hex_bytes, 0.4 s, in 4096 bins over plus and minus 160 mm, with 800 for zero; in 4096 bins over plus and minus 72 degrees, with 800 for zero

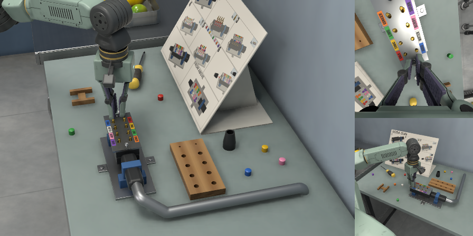R -139 818 1136, 0 100 0, -100 0 9, 8. Camera 905, 0 60 80, 100 0 0

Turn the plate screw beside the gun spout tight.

8167C280080380AD77FFF
